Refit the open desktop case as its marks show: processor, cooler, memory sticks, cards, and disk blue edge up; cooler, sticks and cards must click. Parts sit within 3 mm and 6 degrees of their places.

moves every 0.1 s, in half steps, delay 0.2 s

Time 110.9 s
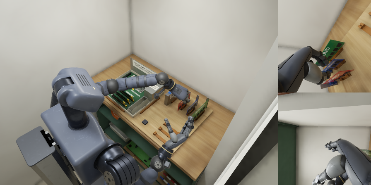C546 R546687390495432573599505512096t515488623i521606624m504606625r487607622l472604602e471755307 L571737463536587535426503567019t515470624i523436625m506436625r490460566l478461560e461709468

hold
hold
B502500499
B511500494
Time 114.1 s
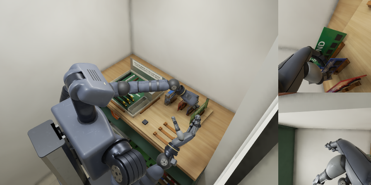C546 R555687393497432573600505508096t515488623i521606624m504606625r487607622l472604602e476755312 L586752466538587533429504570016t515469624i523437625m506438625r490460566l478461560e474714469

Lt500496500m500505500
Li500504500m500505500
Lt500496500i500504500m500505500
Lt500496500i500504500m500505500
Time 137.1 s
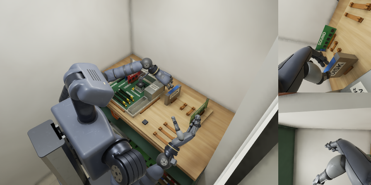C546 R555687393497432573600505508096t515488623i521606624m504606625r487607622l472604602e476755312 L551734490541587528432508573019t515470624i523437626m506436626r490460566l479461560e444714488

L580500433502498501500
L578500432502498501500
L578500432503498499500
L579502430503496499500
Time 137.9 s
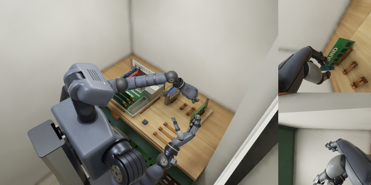C546 R555687393498432573600505508096t515488623i521606624m504606625r487607622l472604602e476755312 L586734461538587532430505571019t515470624i523437626m506436626r490460566l479461560e477708468

L523502481501498498500
L507500495
hold
hold
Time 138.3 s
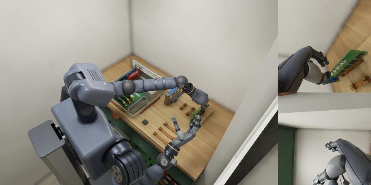C546 R555687393497432573600505508096t515488623i521606624m504606625r487607622l472604602e476755312 L594734453538586533429504570019t515470624i523437626m506436626r490460566l479461560e483706463

L506516510499502502500
L513532517e509488496
L513536514e507486500
L507532508e503496499
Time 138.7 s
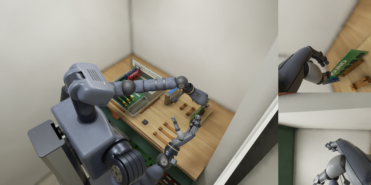C546 R555687393497432573600505508096t515488623i521606624m504606625r487607622l472604602e476755312 L595737455537587532429504571019t515470624i523437626m506436626r490460566l479461560e484705462

L502528501e499504497
L498526499e498506499
L500514500
L499506502502500501500
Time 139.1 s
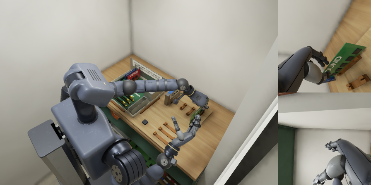C546 R555687393497432573600505508096t515488623i521606624m504606625r487607622l472604602e476755312 L596744456537587532429504571019t515470624i523437626m506436626r490460566l479461560e484705462

hold
Lt500496500i500506500m500505500
Lt500495500
Li500507499m500506499
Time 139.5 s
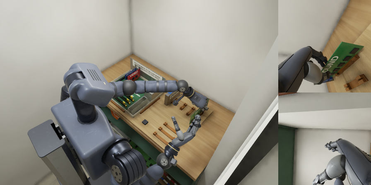C546 R555687393497432573600505508096t515488623i521606624m504606625r487607622l472604602e476755312 L596745456537587533429503571019t515470624i523437626m506436626r490460566l479461560e484705462

Lt500496500i500507499m500506499
Lt500496500i500506500m500505500
Lt500496500i500505500m500504500
L500500500t500496500i500499499m500504500
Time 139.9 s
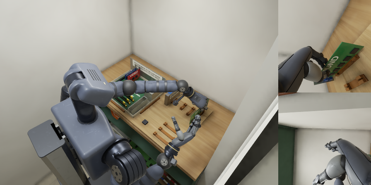C546 R555687393497432573600505508096t515488623i521606624m504606625r487607622l472604602e476755312 L596745456537587533429503571005t515465624i524445625m506444625r490460566l479461560e484705462

Lt500496500m500504500
Lt500496500m501500500
Lt501489496i499507498m500505497
Lt504468483i496518493m499516490r500499498l500499498
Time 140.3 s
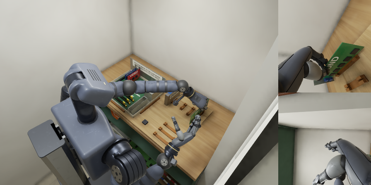C546 R555687393497432573600505508096t515488623i521606624m504606625r487607622l472604602e476755312 L596745456537587533429504571000t515461625i524445625m506447626r490460566l479461560e484705462

Lt508454466i493527486m497526482r500500497l501500497
Lt509451461i492529484m498527480l501499497
L498496499r500500497l501499497
L497480498i492528483r500500497l501500498
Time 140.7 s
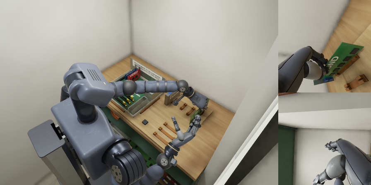C546 R555687393497432573600505508096t515488623i521606624m504606625r487607622l472604602e476755312 L596745456537587533429503571000t515458623i524448625m505448625r490460564l479461557e484705462

L495458497l500500498
L489430491r500500497l500500498
L479410488
L469402486i492529482r499499497l500499498
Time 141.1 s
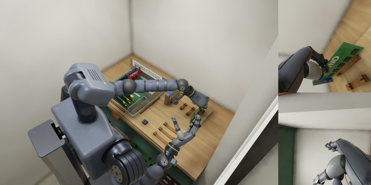C546 R555687393497432573600505508096t515488623i521606624m504606625r487607622l472604602e476755312 L596739455537587533429504571000t515458623i524448625m506448625r491460561l479460555e484703464

L458406492498500499500
L436432511497500498500
L417462533497500498500m498526481r500499499l500499498e433508565
L404486546495500497500e414518568
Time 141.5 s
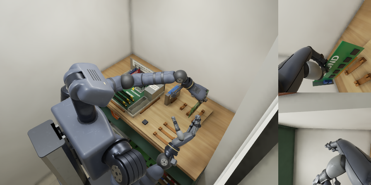C546 R555687393497432573600505508096t515488623i521606624m504606625r487607622l472604602e476755312 L588719453538587532429505571000t515457623i524448625m506448625r490459558l479459552e478699473

L402496550496500495500
L401502552495500497500r500499499
L404502551495500497500
L404502551495500497500
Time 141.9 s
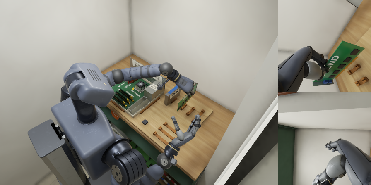C546 R555687393497432573600505508096t515488623i521606624m504606625r487607622l472604602e476755312 L568716463541586530429509570000t515457623i524448625m506448625r490458557l478458551e459703486

L403502553497500498500
L404502555497500498500
L405500556497500498500
L409500558497498498500
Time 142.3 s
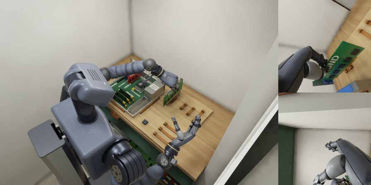C546 R555687393497432573600505508096t515488623i521606624m504606625r487607622l472604602e476755312 L547716474543586528430512570000t515457623i524448625m506448625r490458556l478458551e437706493

L411502562497498498500
L414502566497500498500
L415500567
L418500570t509453463r500499499
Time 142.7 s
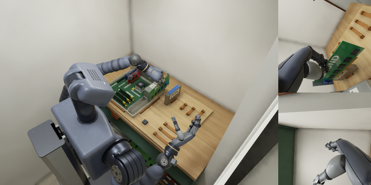C546 R555687393497432573600505508096t515488623i521606624m504606625r487607622l472604602e476755312 L528717486545586526429515569000t515457623i524448625m506448625r490458556l478458551e415704496

L420500574500500500500e422470495
L424500576e431470492
L426498577e439472490
L426498577
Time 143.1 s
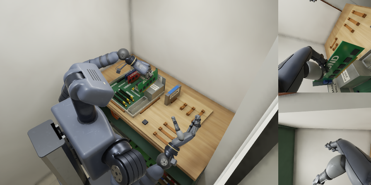C546 R555687393497432573600505508096t515488623i521606624m504606625r487607622l472604602e476755312 L510717502545585526430516569000t515458623i524448625m506448625r490457556l478458551e397699494

L426500577
L424500576
L424500576
L424500576
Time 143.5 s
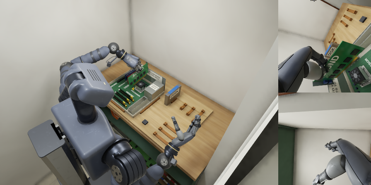C546 R555687393497432573600505508096t515488623i521606624m504606625r487607622l472604602e477755312 L494717518545585526430517569000t515458623i524448625m506448625r490457555l478458551e387694492

L426500577i492530481m498526482
L427502575
L431510571
L447528560e506504501
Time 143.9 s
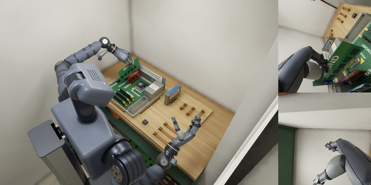C546 R555687393497432573600505508096t515488623i521606624m504606625r487607622l472604602e477755312 L478716535546585526430517569000t515458623i524448625m506448625r490457555l478458551e384691491

L466548543e510508503
L484560528
L495566516
L499562509
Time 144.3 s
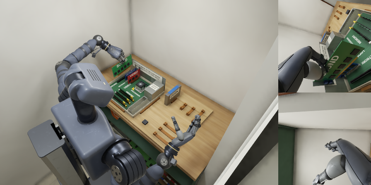C546 R555687393497432573600505508096t515488623i521606624m504606625r487607622l472604602e477755312 L468724547545585525430517569000t515458623i523448625m506448625r490457555l478458551e386694491

L499552506
L501530503
hold
hold
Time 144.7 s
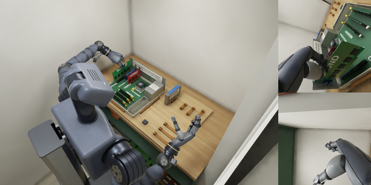C546 R555687393497432573600505508096t515488623i521606624m504606625r487607622l472604602e477755312 L467737549545585526430516569000t515458623i524448625m506448625r490457555l478458551e388698491

hold
hold
L504502505501506505500t508453464i492530480
L509508508503512511500
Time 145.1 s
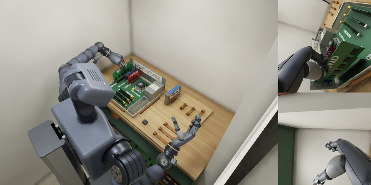C546 R555687393497432573600505508096t515488623i521606624m504606625r487607622l472604602e477755312 L467737549545585526430516569000t515458623i524448625m506448625r490457555l478458551e388698491

L510512506502510508500
L505514503501504505500
L498516499
L498514499500500500500
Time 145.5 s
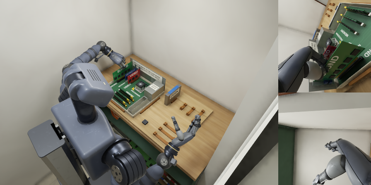C546 R555687393498432573600505508096t515488623i521606624m504606625r487607622l472604602e477755312 L469739550542587524433512574000t515458623i523448625m506448625r490457555l478458551e394700493

L500508500
hold
hold
hold
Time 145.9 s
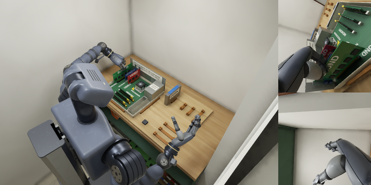C546 R555687393497432573600505508096t515488623i521606624m504606625r487607622l472604602e477755312 L469742550542588524433511574000t515458623i523448625m506448625r490457555l478458551e394700493

hold
hold
L498508499
L498516499
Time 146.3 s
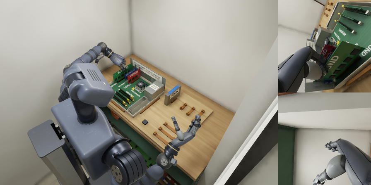C546 R555687393497432573600505508096t515488623i521606624m504606625r487607622l472604602e477755312 L469742550542588524433511574000t515458623i523448625m506448625r490457555l478458551e394700493

L498520499
L496530500
L496538502
L496546502t511452461i493528483m498526481
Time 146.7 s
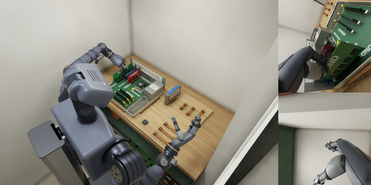C546 R554687392497431573600505508096t515488623i521606624m504606625r487607622l472604602e476755312 L469742550543587525433512574000t514458623i523448625m506448625r490457555l478458551e394701492

L497554501
L496560502
L496560502496502507500
hold
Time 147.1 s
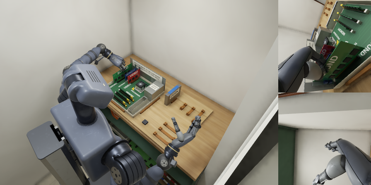C546 R554687391497431573600505508096t515488623i521606624m504606625r487607622l472604602e476755312 L468743550544586526433512573000t513457623i523448625m506448624r490457555l478458551e394702492

L496558502
hold
L496554502
L499538502
L502522501t509461475i495522488m499521487
L502512501t502485494i498508497m500508496
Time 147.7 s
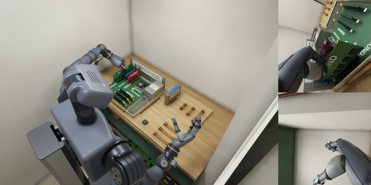C546 R555687391497431573600505508096t515488623i521606624m504606625r487607622l472604602e476755312 L468743550544586526433512574000t513457622i523448625m506447625r490457555l478458551e394702492

L502506501t499501500i500499500m500499500
L500504500t499502500i500498500m500498500
L500502500t499503500i500497500m499497500
Lt500503500i500497500m500497500
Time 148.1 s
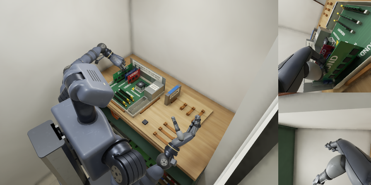C546 R554687393497432573600505508096t515488623i521606624m504606625r487607622l472604602e477756312 L468743550542587524433511574000t513459623i523446626m506445625r490457555l478458551e394701492

Lt501506501i500495500m500495500r500502504l500502504
Lt502505501r500501503l500501503
Lt502504501r500502507l501502506
L500496500r500501504l500501503
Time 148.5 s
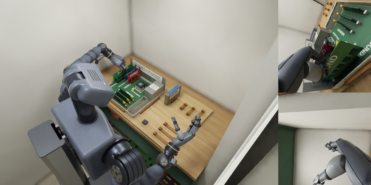C546 R554687393497432573600505508096t515488623i521606624m504606625r487607622l472604602e477755312 L468743550542588524433511574007t513463623i523441626m506441625r490458557l478459552e394701492

L500482500t501502501
L500464500r500500502l500500502e495482504
L500454500e494478503
L504452498t500504500i501496500m501496500r500500502
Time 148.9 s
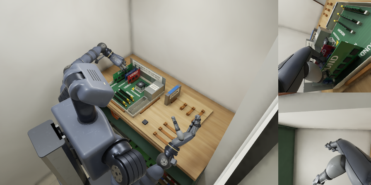C546 R555687393497432573600505508096t515488623i521606624m504606625r487607622l472604602e477755312 L468741550542588524433511574012t515467624i523440626m506439625r490460562l478461556e394700493

L523460483502500501500t500512500i501488500m501488500r500500502l501500502
L546470469t500515500i500485500m500485500
L568484454502500501500i500488500r500500502
L583498444503500502500
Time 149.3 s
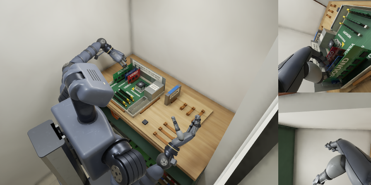C546 R554687393497432573600505508096t515488623i521606624m504606625r487607622l472604602e476755312 L472731548541588525433510574026t515474625i524433626m507432625r490459565l479461559e393697493

L591504439503498502500m500498500
L590504439e526514503
L588504440503498499500e531510506
L588504440504498500500
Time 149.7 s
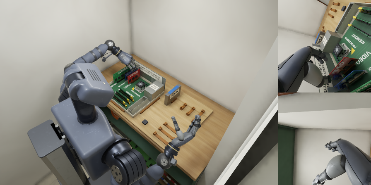C546 R555687393497432573600505508096t515488623i521606624m504606625r487607622l472604602e476755312 L489731536540588527432508573044t515482625i524424626m506424625r490460566l479461559e398700494

L589504438
L589504438502500501500
L588506440503500502500
L590504441504498500500
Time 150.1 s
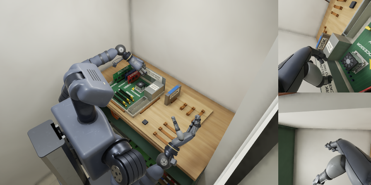C546 R555687393497432573600505508096t515488623i521606624m504606625r487607622l472604602e476755312 L508732523539587529432506573044t515483625i524424626m506423625r490460566l479461559e408704495

L588504440504498500500
L588504440
L588504440502500501500
L588504440503498502500e577502491
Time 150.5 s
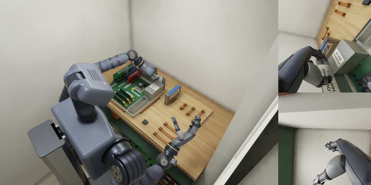C546 R555687393497432573600505508096t515488623i521606624m504606625r487607622l472604602e476755312 L527733510537587532431503572044t515483625i524424626m506423625r490460566l479461559e423707495

L588504440504498500500e576500488
L584504442504498500500
L570504450
L550502464
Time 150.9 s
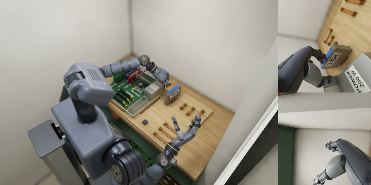C546 R555687393498432573600505508096t515488623i521606624m504606625r487607622l472604602e476755312 L546734498536587535430501572044t515483625i524424626m506423625r490460566l479461559e440708492

L526500483
hold
hold
L498500499
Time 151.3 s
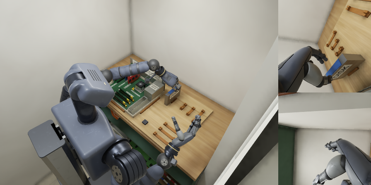C546 R555687393497432573600505508096t515488623i521606624m504606625r487607622l472604602e476755312 L556734491536586535430500571044t515483625i524424626m506423625r490460566l479461559e447708490

L502504501
L508518509
L512534516500498500500
L509538512
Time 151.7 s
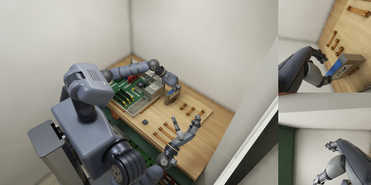C546 R555687393497432573600505508096t515488623i521606624m504606625r487607622l472604602e476755312 L556735492536586535430500571044t515483625i524424626m506423625r490460566l479461559e447708489

L505534507
L502530501
L501528498
L500518500
